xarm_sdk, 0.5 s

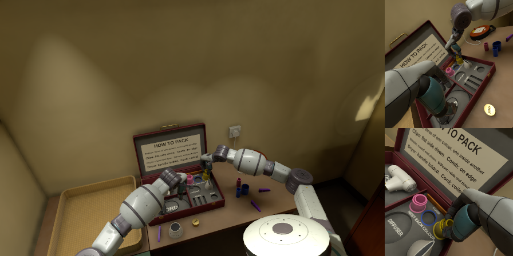R 937 -11 105, 0 3 -100, 95 31 1, 20, tips 21 35 154, 30 74 154, 6 77 154. L 702 208 226, 0 0 -100, -91 41 0, 47, tips 21 -24 154, 30 -91 155, 6 -92 154. Base. Camera -149 355 1249, 80 -21 -57, -27 -96 -3
right.set_servo_cartesian([937.2, -11.0, 104.6, 179.7, -1.9, 108.0])
right.set_gripper_position(143)
right.move_thumb(21.3, 35.0, 153.6)
right.move_index(30.2, 74.3, 154.3)
right.move_middle(5.8, 76.6, 154.4)
left.set_servo_cartesian([701.9, 208.3, 225.9, 179.8, 0.2, -114.5])
left.set_gripper_position(338)
left.move_thumb(21.2, -23.9, 153.6)
left.move_index(29.6, -91.3, 155.0)
left.move_middle(5.6, -92.1, 154.4)
base.move(0.0, 0.0, 0.0)

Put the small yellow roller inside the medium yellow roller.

right.set_servo_cartesian([937.3, -11.0, 104.8, 179.7, -1.9, 108.0])
right.set_gripper_position(168)
right.move_thumb(21.5, 32.7, 153.7)
right.move_index(30.3, 76.5, 154.3)
right.move_middle(5.7, 78.6, 154.5)
left.set_servo_cartesian([702.1, 207.9, 226.1, 179.9, 0.2, -114.5])
left.move_thumb(21.3, -24.1, 153.6)
left.move_middle(5.6, -92.5, 154.3)
base.move(-0.1, 0.2, 0.0)
